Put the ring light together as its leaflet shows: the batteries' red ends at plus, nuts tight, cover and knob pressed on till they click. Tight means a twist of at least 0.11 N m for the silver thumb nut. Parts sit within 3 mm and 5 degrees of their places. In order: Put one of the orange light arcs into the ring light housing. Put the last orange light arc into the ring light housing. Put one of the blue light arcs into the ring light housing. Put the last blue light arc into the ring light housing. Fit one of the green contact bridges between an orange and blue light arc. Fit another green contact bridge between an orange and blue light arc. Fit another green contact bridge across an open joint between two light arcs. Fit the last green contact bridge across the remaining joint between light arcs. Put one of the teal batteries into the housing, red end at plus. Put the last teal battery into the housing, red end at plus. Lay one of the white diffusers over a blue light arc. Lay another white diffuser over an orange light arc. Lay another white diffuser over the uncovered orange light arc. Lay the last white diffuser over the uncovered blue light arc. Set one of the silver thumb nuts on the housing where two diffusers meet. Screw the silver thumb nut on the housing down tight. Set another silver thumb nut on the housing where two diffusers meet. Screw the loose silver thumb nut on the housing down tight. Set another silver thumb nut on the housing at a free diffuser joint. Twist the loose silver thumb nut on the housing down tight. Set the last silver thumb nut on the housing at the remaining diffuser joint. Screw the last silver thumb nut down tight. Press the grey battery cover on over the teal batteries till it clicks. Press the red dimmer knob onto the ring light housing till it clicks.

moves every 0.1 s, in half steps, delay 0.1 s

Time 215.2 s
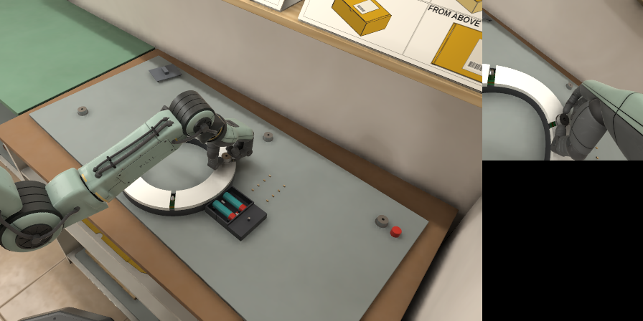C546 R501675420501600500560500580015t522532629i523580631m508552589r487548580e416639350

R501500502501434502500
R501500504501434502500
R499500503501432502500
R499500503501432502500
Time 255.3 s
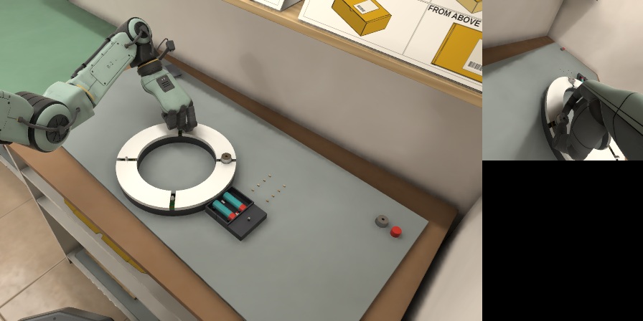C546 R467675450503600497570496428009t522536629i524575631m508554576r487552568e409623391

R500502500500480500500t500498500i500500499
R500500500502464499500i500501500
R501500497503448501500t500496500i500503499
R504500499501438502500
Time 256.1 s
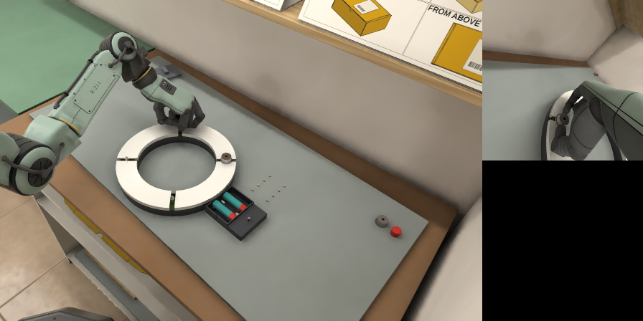C546 R468675450501600499600499492015t522532628i523580630m508553579r487551570e402637370

R503500501501434502500m500500507r500499506
R503500501503434501500m500500505r500498505
R503500501503432501500r500498504
R502500499501432502500
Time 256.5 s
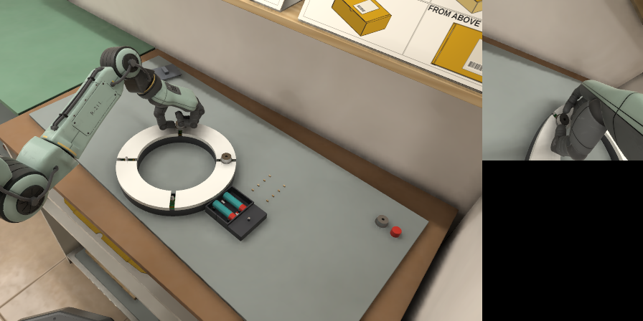C546 R468675450500600499590500543015t522532628i523581631m508552588r487549578e402640360

R501500502503436501500
R501502502503436501500r500500501
R501502502501436502500
R501500502501436502500
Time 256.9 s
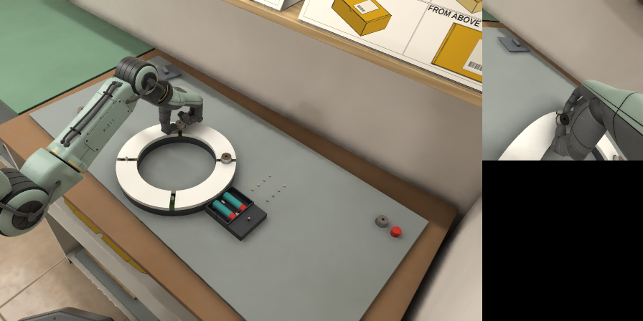C546 R469675450501600500563500578015t522532628i523581631m508552589r487548579e404641357

R501500502501436502500
R501500502501436502500
R501500502501434502500
R501500502501432502500
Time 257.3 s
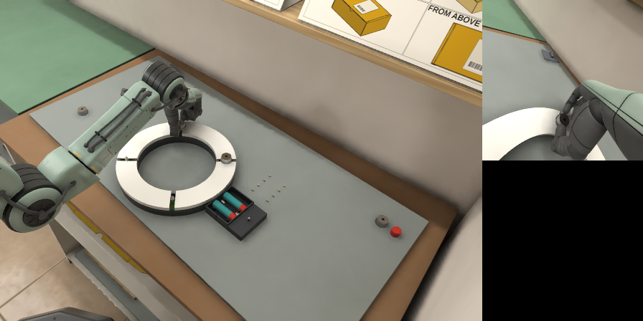C546 R469675451501600500518500598015t522532628i523581631m508552589r487548580e411639359

R499500503499434503500
R499500503499434503500
R499498503499432503500
R499498503499432503500
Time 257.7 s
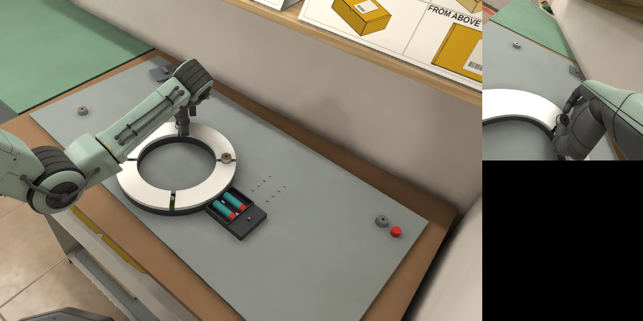C546 R468675451501600500461500592015t522532628i523581631m508552589r487548580e424630368

R498498501499434503500
R498498501499434503500
R498498501498434501500
R497498499498432501500
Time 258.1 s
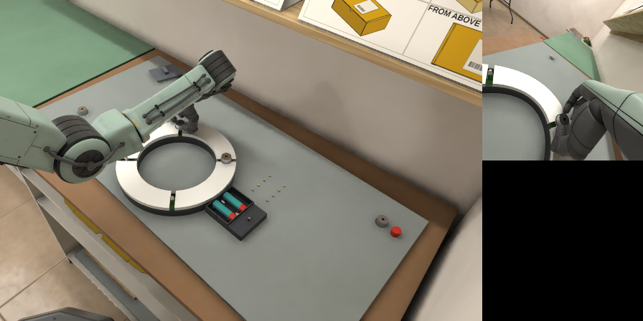C546 R468675452500600501420500560015t522532628i523581631m508552589r487548580e435618379

R497498499498434501500
R498498501498440501500
R498498501500450500500
R498496501500464500500
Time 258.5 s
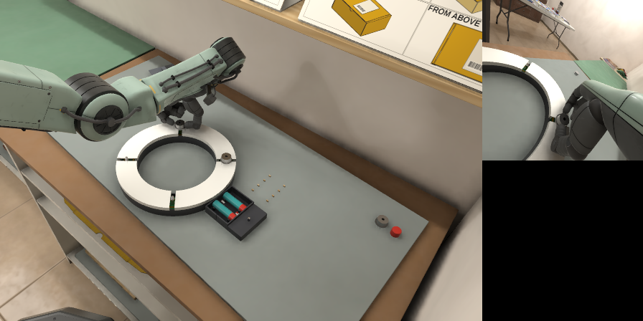C546 R468675452500600500401500516015t522532628i523581631m508552589r487548580e441604391

R499498498498480501500
hold
hold
hold
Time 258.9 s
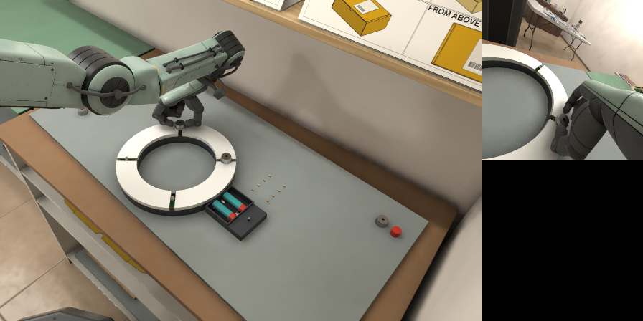C546 R467675451499600500400499503015t522532628i523581631m508552589r487548580e442599394

Rt500502500i500498500
R501500502502502499500t500505500i500495500
R501500502502504499500i500495500
R500500500500504500500t500499500i501495500
R498500501498504501500i501495500
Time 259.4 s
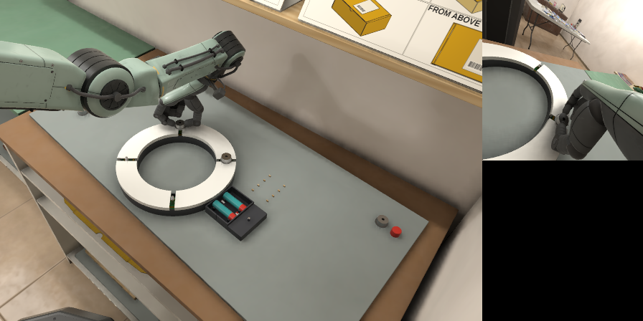C546 R468675452500600501400500505010t522535629i523576631m508552589r487548580e442601393

R498500501499506498500i500499500
R500500500499520498500t500504498i500497498m500500499r500500499
R502500499500536500500t501509497i501494496m500500496r500500496
R504500499501550502500t501511496i502492496
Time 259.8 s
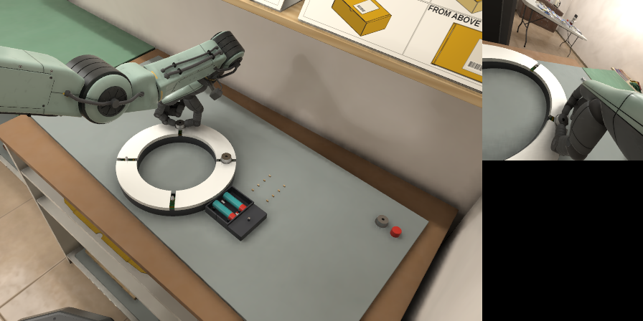C546 R468675452500600500401501517009t522534628i524574630m508552588r487548579e440607389

R502500499500560500500m500500496r500500496
R501500497500564500500t501510497i501490496m500500496r500500497
R501500497502566499500i501490496m500500496r500500497
R501502497502568499500m500500496r500501497
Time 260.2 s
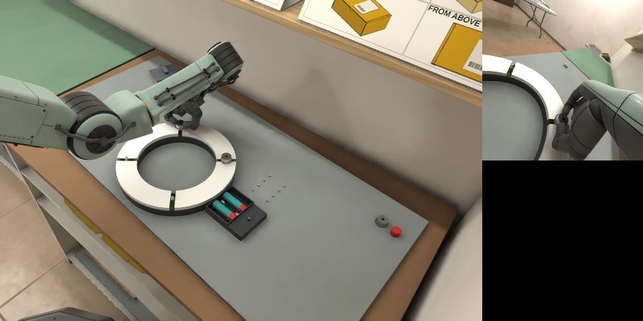C546 R468674452500600500419500558008t522536628i524574631m508552583r487548574e433621377

R499502498500568500500m500500496r500501497
R499502498500566500500
R499502498500566500500m500501497r500501497
R499502498500568500500
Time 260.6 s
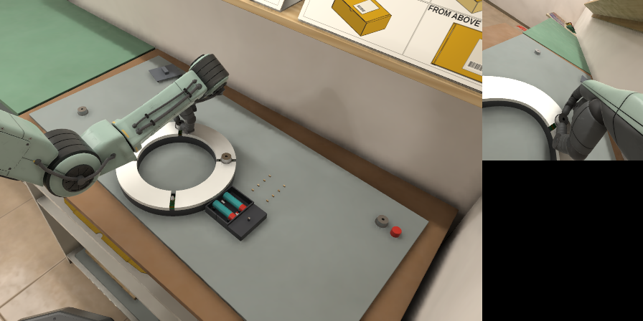C546 R469674451500600500458500591008t522536629i524574631m508552578r487549571e423631367

R499502498499568498500
R499502498499566498500t502510496m500501499r500502499
R499502498501566497500
R499502498499568498500
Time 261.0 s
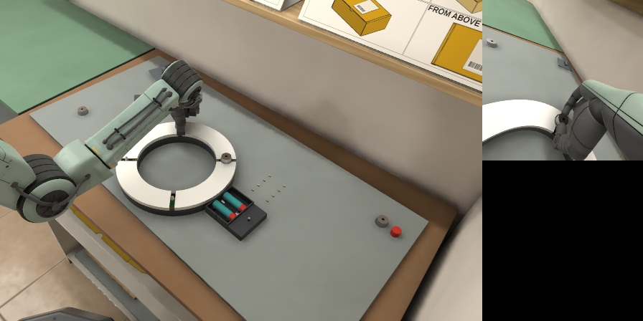C546 R469674451499600500509500600009t522536629i524574631m508554576r487551568e412638360

R497502499500568500500
R497502499500566500500
R497502499499564498500
R497502499497564499500
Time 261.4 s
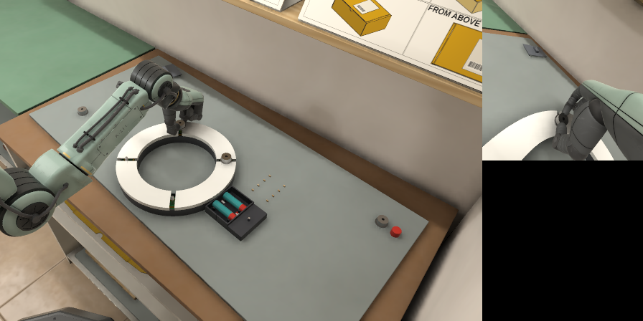C546 R469674450499600501557500582009t522536629i524574631m508554576r487552568e404641357

R497502499497564499500
R497502499497564499500
R496502500497566499500
R496502501498566501500
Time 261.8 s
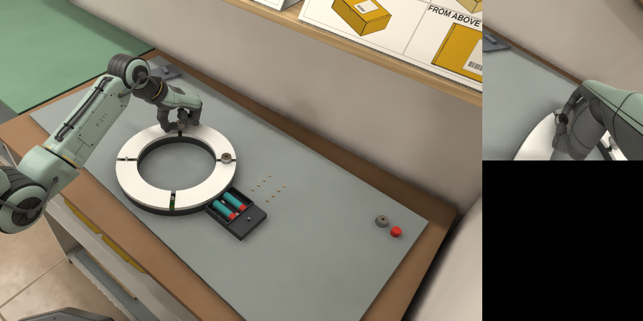C546 R469675450500600501589500545009t522536629i524574631m508554576r487552568e402640361

R496502501498566501500
R496502501497568499500
R496502501497568499500
R496502501498566501500
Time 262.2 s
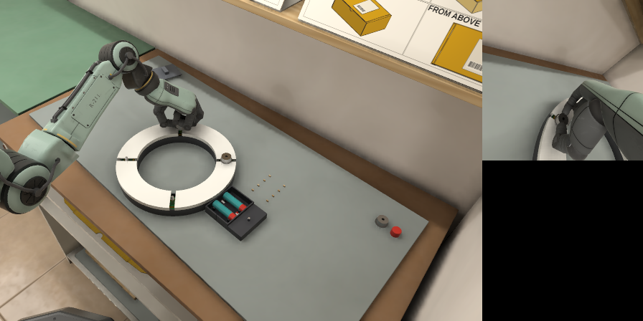C546 R468675450500600501600500495009t522536629i524574631m508554576r487552568e403636372

R496502501498566501500
R499502503498566501500
R499502503499566503500
R499500503499554503500
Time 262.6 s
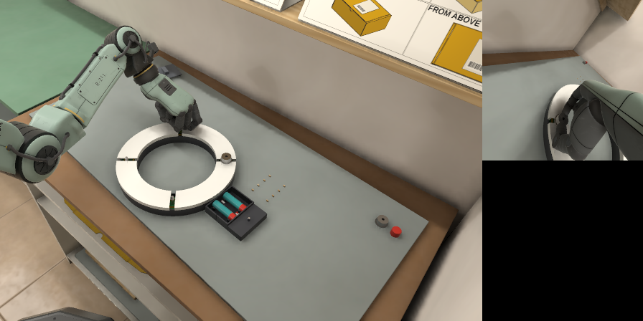C546 R468675450501600501585500447009t522536629i524574631m508554576r487552568e407628385

R499500503498538501500
R499500503498520501500
hold
R501500502499502503500
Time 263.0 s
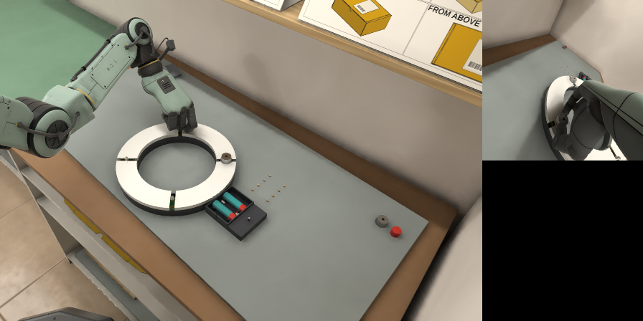C546 R467675450501600500569500428009t522536629i524574631m508554576r487552568e409624390

hold
Rt502508496i502491495r500500499
R500502500500498500500t501504498i501496498
R500502500500496500500t500499500i500499500r500500501
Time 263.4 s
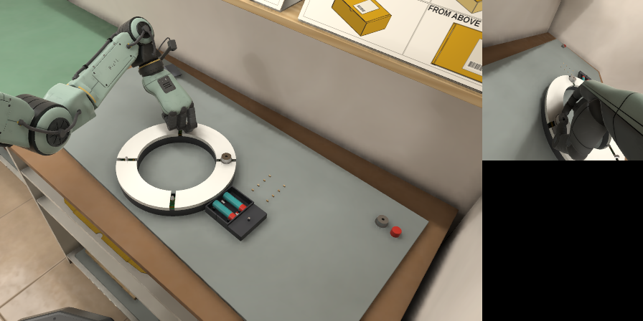C546 R467675450500600500569500427009t522536629i524574631m508554576r487552568e409623390

R501500502500496500500i500501500r500500501
R501502502500496500500t500499500
R500502500500484500500t500499500i500501500
R502500499500468500500t500498500i500502500
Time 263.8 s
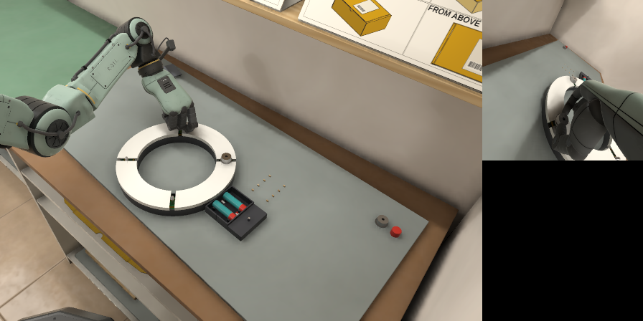C546 R468675450500600500572500430011t522535629i524576631m508554576r487552568e408625388

R502500499500452500500t500495500i499504500
R502500499500440500500
R501500497500436500500t500498500i499503500m500499504r500498504
R502500499500434500500t500501500m500498508r500499506
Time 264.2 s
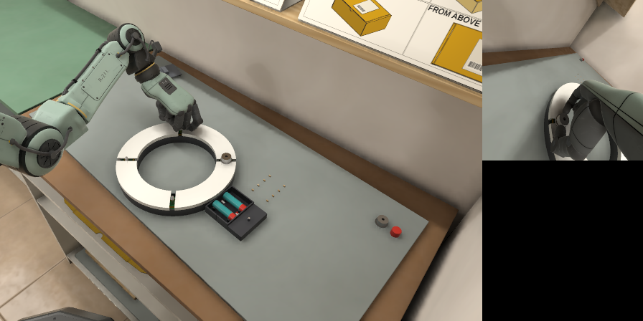C546 R468675450500600500591500458017t522530629i523579631m508554576r487552568e405631381

R503502501502434499500t500502500m500498509r500499506
R502502499502434499500m499500507r500499506
R502500499502432499500m499500505r500498505
R503500501502434499500m500500504r500499504
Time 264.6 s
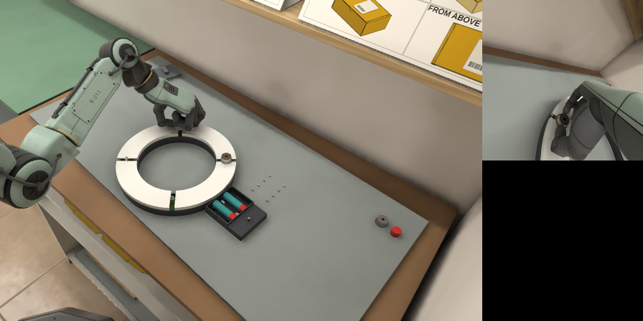C546 R468675450500600499599500514016t522532629i523581631m508552586r487549577e402639365

R503500501501434502500
R503500501501434502500r500500501
R503500501503434501500
R500502500503436501500
